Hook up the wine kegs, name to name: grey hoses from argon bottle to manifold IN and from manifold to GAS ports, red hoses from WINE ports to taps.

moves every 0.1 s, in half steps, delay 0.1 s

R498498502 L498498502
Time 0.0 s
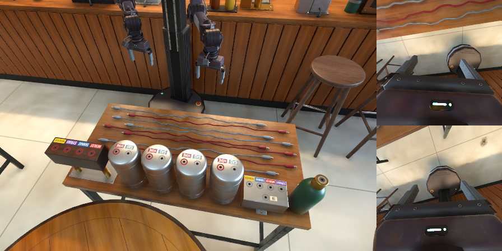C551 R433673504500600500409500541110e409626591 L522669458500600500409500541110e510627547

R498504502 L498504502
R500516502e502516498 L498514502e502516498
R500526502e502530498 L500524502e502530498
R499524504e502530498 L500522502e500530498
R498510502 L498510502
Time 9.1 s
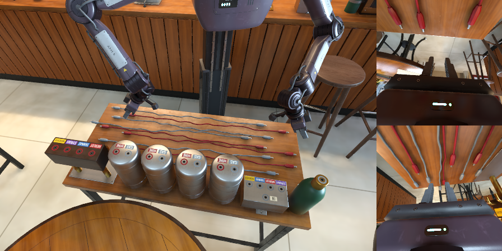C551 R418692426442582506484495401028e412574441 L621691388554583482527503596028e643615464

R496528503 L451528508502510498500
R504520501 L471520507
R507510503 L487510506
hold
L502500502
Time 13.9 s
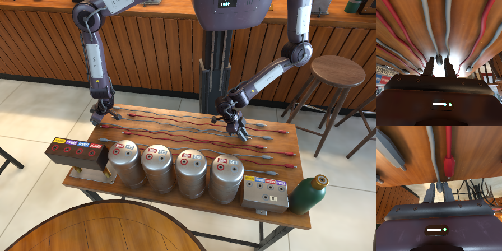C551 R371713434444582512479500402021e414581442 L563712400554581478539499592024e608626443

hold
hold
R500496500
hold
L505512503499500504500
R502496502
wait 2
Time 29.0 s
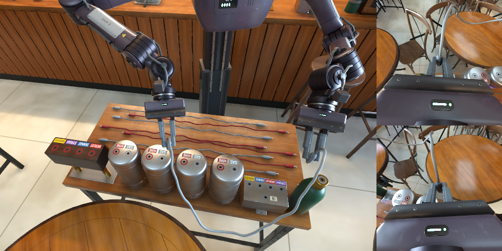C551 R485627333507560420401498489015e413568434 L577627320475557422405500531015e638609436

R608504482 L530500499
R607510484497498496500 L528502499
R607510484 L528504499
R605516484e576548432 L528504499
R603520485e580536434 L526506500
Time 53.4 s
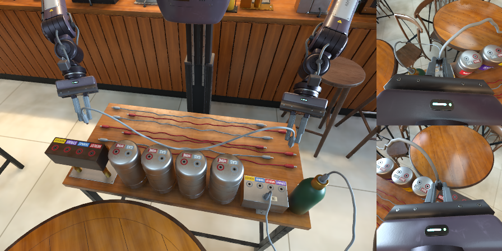C551 R416627360517563425404492472015e375562478 L569627334469558425410508543015e631561445

R577496453491518485500 L472494476502488512500
R592496456492510491500 L469496483501496504500
R600498467 L469498495
R602498477e533516421 L470502503e490510479
R603506485e538516423 L471516511
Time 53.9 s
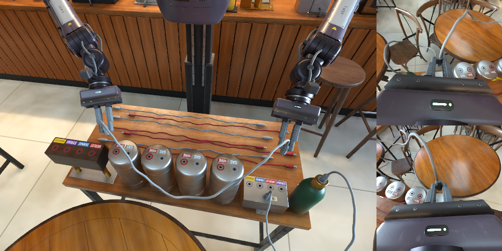C551 R437627348514557419401500483015e380568463 L561627329470558424407500537015e629565439

R601512487e544522426 L470532513
R596524490500500500500e547524431 L474564515
R584530492 L478586512
R562536498 L484600511
R542534499 L488602512
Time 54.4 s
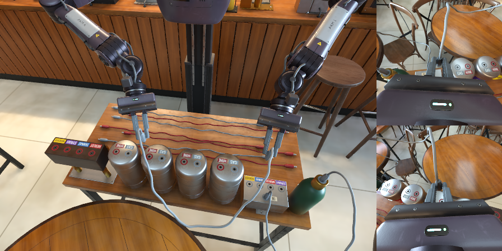C551 R464632344514557419401500483015e391573445 L554640331470558424407500537015e626571435

R527534504 L490604514
R515534508 L492602512e468550477
R509532507 L495598509e466550477
R505528505 L499584506e467548483
R503520506 L499562506e474536490
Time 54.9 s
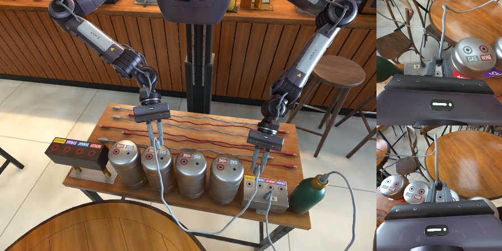C551 R472643344514557419401500483015e397580440 L552671333470558424407500537015e617587429

R501512504 L499536506e481524493
L499514504e489512494
hold
hold
hold
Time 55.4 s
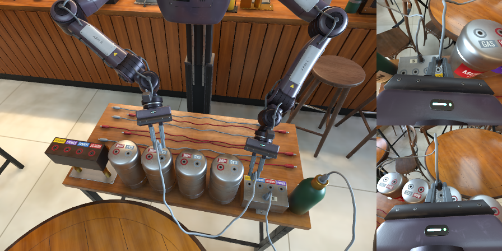C551 R472645345514557419401500483015e397580440 L552679334470558424407500537015e615590428

hold
hold
hold
R497498505
hold
hold
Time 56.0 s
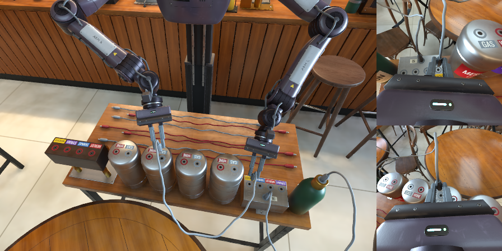C551 R472645345514557419401500483015e397580440 L552679334470558424407500537015e615590428

hold
hold
R499518504 L499510504
R499538504 L499522504
R499542504e515512491 L497530505
R498534502 L498528502
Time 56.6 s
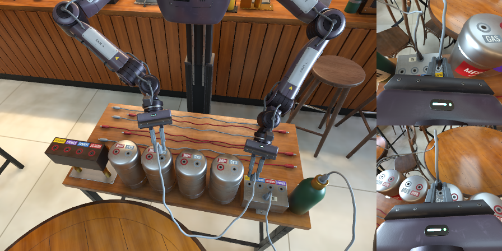C551 R472651345514557419401500483015e398582440 L552682334470558424407500537015e614591428

R498524502 L498524502
R499518504 L498518502
R499514504 L499512504
R498514502 L500512502
R498514502 L498514502
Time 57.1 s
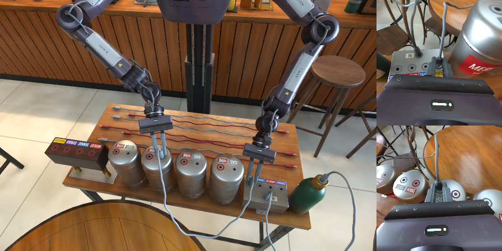C551 R472657345514557419401500483015e400584439 L552688334470558424407500537015e611595428

R498516502 L498516502
L501516504
R498516502
hold
hold
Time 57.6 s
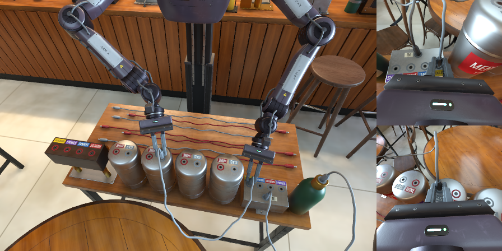C551 R472658345514556418401500483015e401585439 L552690334470556423407500537015e609597427

hold
R498504502
R498496502502500502510
R498494502502500500507
hold
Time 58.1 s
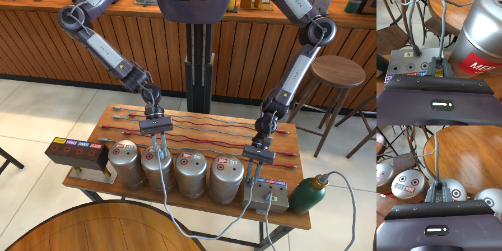C551 R472658345514557419401500483015e401585439 L552690334470557423407500537015e609597428

hold
hold
hold
R500498502
R500494500
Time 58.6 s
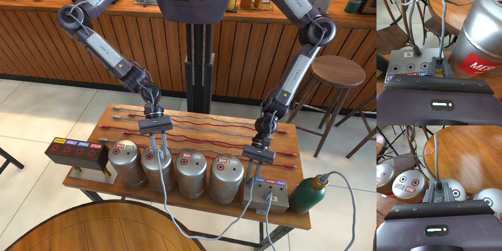C551 R472657345514557419401500483022e401585439 L552690334470557423407500537015e609597427

R500490500
R500492502
hold
hold
R498498500500500500478
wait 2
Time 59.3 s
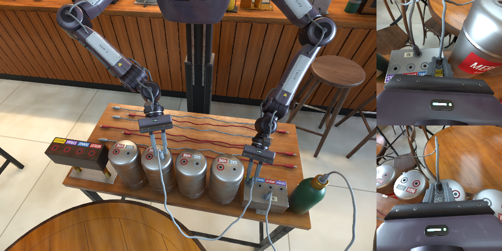C551 R472656345514557419401500483022e400584440 L552690334470557423407500537015e609597428

R500500502
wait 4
R502502502
hold
hold
R501530508502500500500e511506492 L500526510
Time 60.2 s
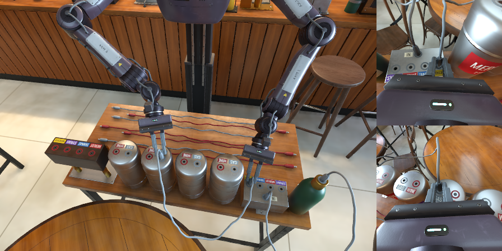C551 R472656345514557419401500483015e400584440 L552690334470557423407500537015e609597427

R500554514504500501500 L501544516506500497500
R499562518509498503500 L499552518
R499568518 L499556520
L499556520515502495500
R500500490500500500500 L501504492502500500500
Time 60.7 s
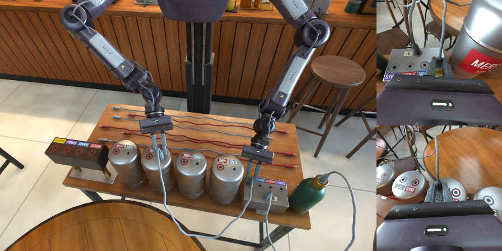C551 R472658346513554417401501485017e402586439 L552691334470553421406501535015e606600427

R500492490500500500500
hold
hold
hold
hold
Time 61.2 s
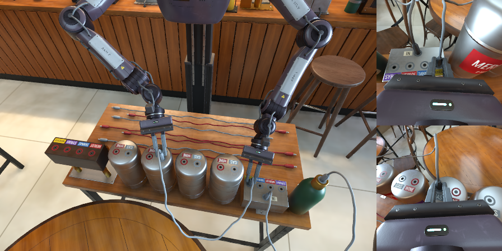C551 R472659346513555418401500484015e401586439 L552691334470554422407500536015e608599428

R497508496502502500500 L501502496502500498500
R498522500506502501500e511502494 L501504496506500497500
R496532503
R495536505507500503500
R495538505
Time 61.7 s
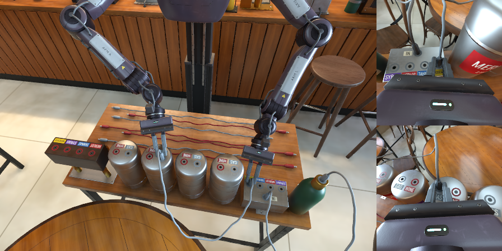C551 R472659346513555417401501486015e402586439 L552691334470556423407500536015e607598427

R494536503
R496520499507498503500
R497504494504498501500 L501502496
R498496490502500502500 L501500496
R498492490 L501496496
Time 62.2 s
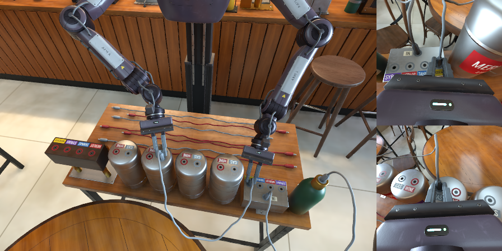C551 R472659345513557419401501485015e402586439 L552691334470557423407500536015e608598427

R499490492
hold
L501496496
hold
R497490492496500499513 L501496496498498498513
hold
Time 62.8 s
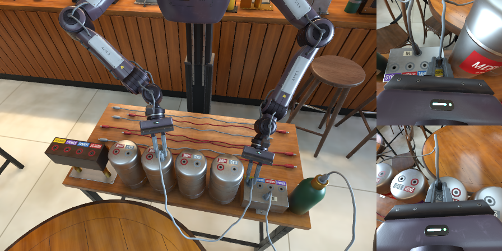C551 R472659345512558419401500485015e402586439 L552691334471557424407500536015e608598428

L501496496498500500500
hold
R497494496
hold
hold
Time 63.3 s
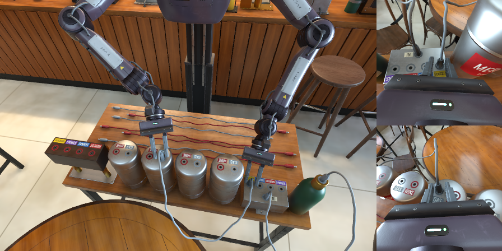C551 R472658344513557419401500485028e402585439 L552691333471557423407500536028e608598427

hold
hold
hold
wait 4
R497498505
hold
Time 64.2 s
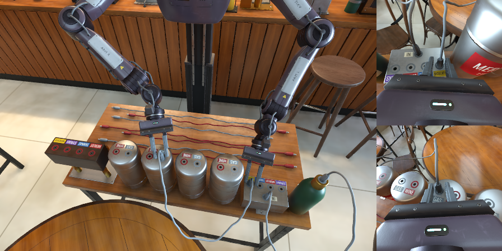C551 R472658344513556418401500485028e402585439 L552691333471557423407500536028e608598428

R498498502
hold
R497492509 L501492508
R493480521 L505480519
R485466541500498502500e470478517 L514464534504502499500
R472458562503494506500e453466532 L523454551510506498500
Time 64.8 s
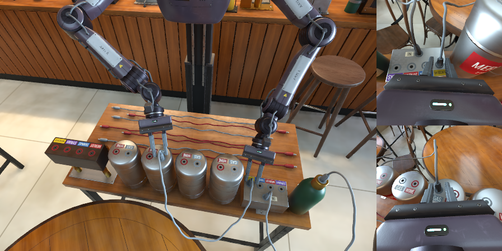C551 R471656346513556418401500485028e400585440 L553690334471557423407500536028e610596429

R461464567508490509500e450462541 L525456551516512497500
R461480555510486512500 L519472539524518498500
R462494541511482514500 L515486526528522497500
R465502530513482516500 L513496518528524495500
R464504528513482518500 L513498514528526495500
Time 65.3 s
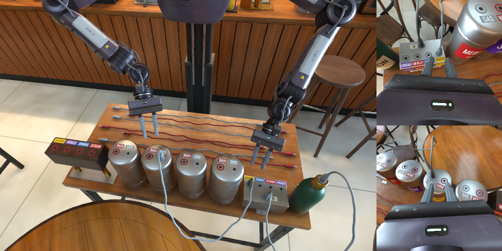C551 R462649360515563424404492474028e388575450 L559681345463570438412495547028e621583433

R465506530513482518500 L515500516526526496500
R463510531515482520500 L515500516523528494500
R459512531515482520500 L515504516523528492500
R455516532515482520500e491478508 L514506514521528492500
R453520532516482522500e494478503 L513508514519530491500
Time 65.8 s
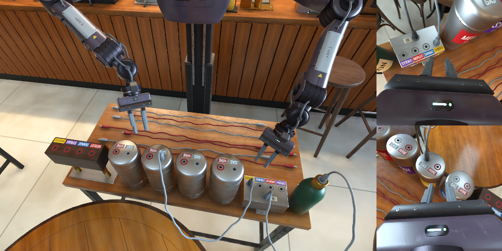C551 R452651368515575436412480456028e383570456 L563682349456583467426486565028e620579428

R450520531516482524500 L514508514516532489500
R449522533518482523500 L515508516514532487500
R447524533518484523500 L517508517512532488500
R445526534518484525500 L515508520512532486500
R445528534518482525500 L515508520510532484500
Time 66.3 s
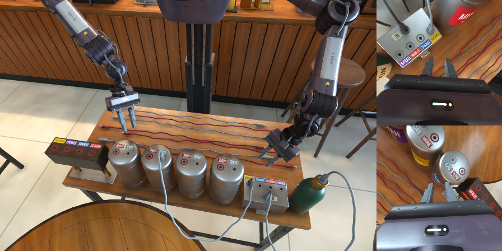C551 R439657376507587451427471438028e382565457 L567684352458591493446482582028e613579419

R447530533520482525500 L515506520505530483500
R445532534520484525500e510492478 L518506521503530481500
R445530534520486525500 L518506523503530479500e475488472
R445530534521486527500 L516506522500528478500
R446534531521486527500 L516504522500528476500
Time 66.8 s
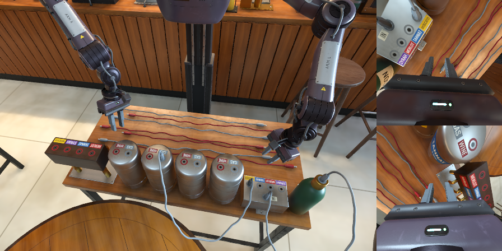C551 R423666385492594468445469422028e383563455 L572687358474596509469483594028e606577412

R446536531522486525500 L516506526498526474500
R446534531522486523500 L514504524496526474500
R448534531522486523500 L516506524495524472500
R452534528522486525500 L514506524495522470500
R456532526522488523500 L512506520495520470500
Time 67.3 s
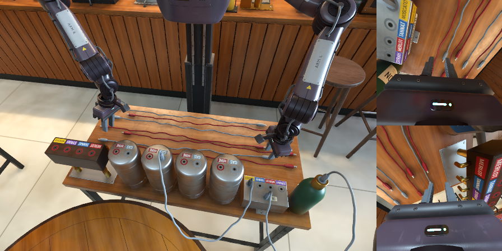C551 R409676393473595486463476410028e387565448 L576689363501600509491491599028e605575410

R459530523520488523500 L511506518495518470500
R463528522520490521500 L511506518493518469500
R467524520519490519500e538518461 L509508517493516469500
R469526519519490517500 L509508517492514467500
R470528517517492515500 L509510515492514467500
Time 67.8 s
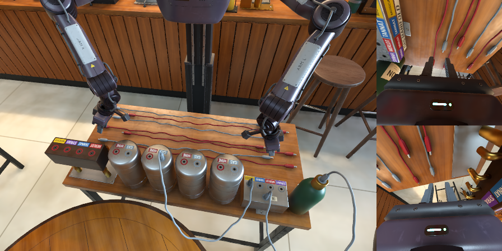C551 R398684398455589501477489403028e395570439 L580691368530595501507497600028e599576406

R469534519514494514500 L509514515492512467500
R469540519512494512500 L511520514493508469500
R474538516507496507500e518540499 L506524513494506479500
R486532513e509536507 L504524510
R493520507e507524503 L503516506499500496500
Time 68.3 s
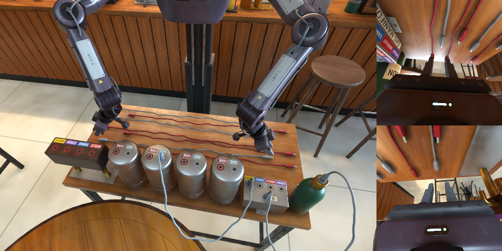C551 R390694402445583509484500401028e402579436 L582696371555583491516500599028e587583402

R498508502500500500500 L503506504500500498500
hold
hold
hold
hold
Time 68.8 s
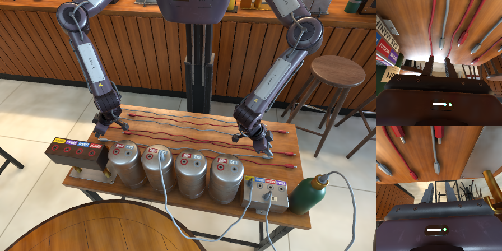C551 R389697403445583509484500401028e402581436 L582698372556582491516500599028e586585403

R501514504500500500493 L501512504500500500493e483506497
R501534506 L501530506
R503552506500502500500 L501548508
R503562506 L501558508
R503548504498502500500 L501546506
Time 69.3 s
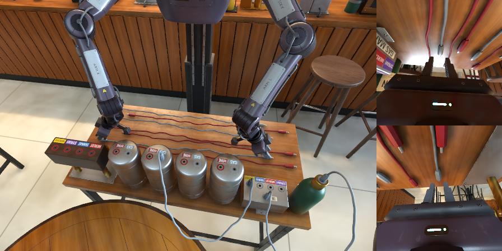C551 R389706404445583510483500401021e406586436 L582706373556582491516499599028e582589403

R503528504 L501528504
R500514502 L500516502
R500510502 L501510504
R500504502
L500500502
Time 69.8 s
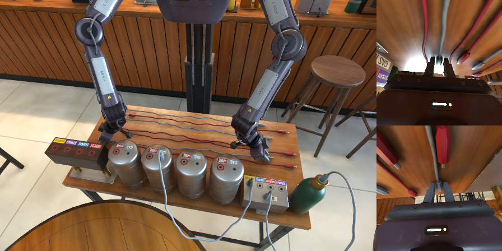C551 R389713404445583510482500402021e411593436 L582713373556582491516500599021e578594405

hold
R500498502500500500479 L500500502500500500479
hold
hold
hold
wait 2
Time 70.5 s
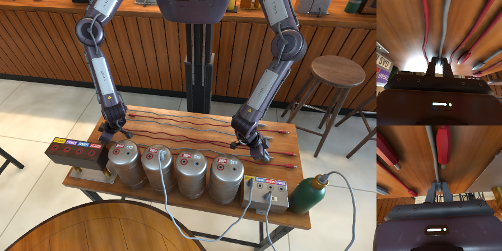C551 R389713404445583510482500402016e411593436 L582713373556582491516500599015e578594405

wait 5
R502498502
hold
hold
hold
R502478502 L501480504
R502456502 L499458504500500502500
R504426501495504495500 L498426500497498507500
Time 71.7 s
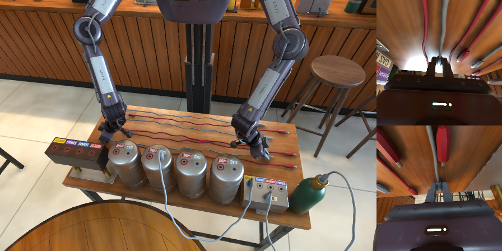C551 R389708404444583509483500402015e408590436 L582709373556583491516500599015e581591404

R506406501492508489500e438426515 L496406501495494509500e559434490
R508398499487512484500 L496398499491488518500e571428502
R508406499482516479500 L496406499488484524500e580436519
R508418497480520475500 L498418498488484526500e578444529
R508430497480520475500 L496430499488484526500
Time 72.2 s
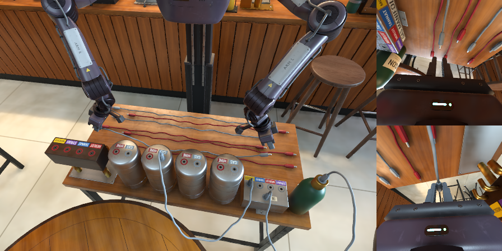C551 R391686403458590504472491405015e392573443 L581686372543589489506510599006e598576405

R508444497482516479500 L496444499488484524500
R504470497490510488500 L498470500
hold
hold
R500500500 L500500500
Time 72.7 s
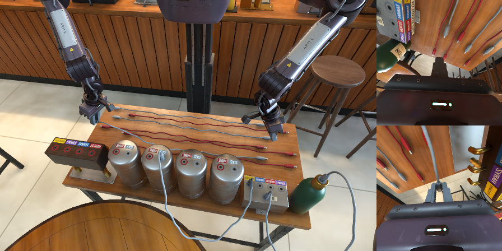C551 R393676402470595498461486409015e383566455 L580677372532594486496516599000e610569413

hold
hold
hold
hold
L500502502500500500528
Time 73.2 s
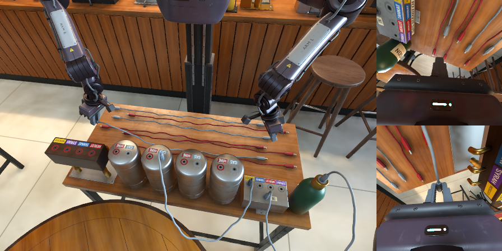C551 R392676402469595498461486409015e383566455 L580677372532594486497516599000e610569412

L496512501501502496500
R500498502 L494528501506506489500
L490550502511510480500
L486566500514514473500
L484568501513516471500
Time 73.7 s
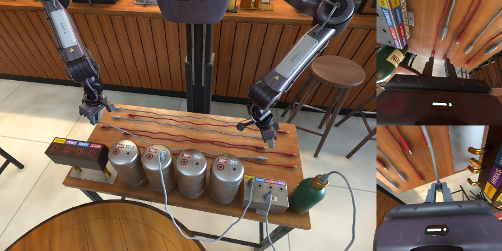C551 R393676402469595498461486409015e383566455 L579685372542590489504510599028e602573407

L486560502512514474500
L490542502507510483500
L496526503504506489500
L500512502
L500502502
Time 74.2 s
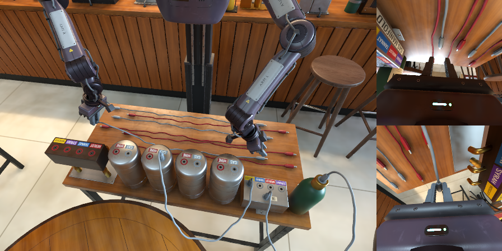C551 R392676402470595498461486409015e383566455 L576698371557582492514500599028e581586401

L502498502500500500500
hold
L500502502500500500493
L500522502
L501544504500502500500
